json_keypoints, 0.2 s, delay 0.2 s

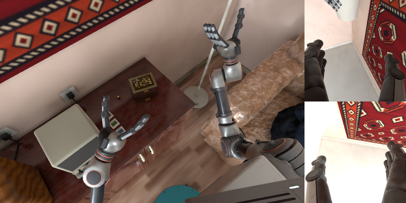R 546 -494 1268, 56 1 83, 11 99 -9, 126, tips 0 -75 145, 23 74 147, 0 74 147, -23 74 147. L 466 11 1207, 41 -79 45, 87 49 8, 126, tips 0 76 145, 23 -74 147, 0 -74 147, -23 -74 147. Camera 188 72 1748, 41 -25 -88, -56 -83 -3
{"right": {"points": [479.4, -494.8, 1168.5, 538.1, -565.8, 1274.5, 554.1, -421.2, 1261.9], "thumb": [0.0, -75.3, 145.1], "index": [23.0, 73.6, 146.7], "middle": [0.0, 73.6, 146.7], "ring": [-23.0, 73.7, 146.7]}, "left": {"points": [416.6, 106.5, 1153.0, 529.0, 47.4, 1213.0, 402.4, -24.5, 1201.5], "thumb": [0.0, 75.7, 144.9], "index": [23.0, -74.1, 146.5], "middle": [0.0, -74.1, 146.5], "ring": [-23.0, -74.1, 146.5]}}

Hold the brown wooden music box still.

{"right": {"points": [519.2, -492.5, 1153.7, 608.0, -565.7, 1234.2, 594.3, -421.0, 1248.5]}, "left": {"points": [423.6, 90.4, 1149.2, 543.8, 29.0, 1188.2, 414.4, -32.1, 1217.4]}}
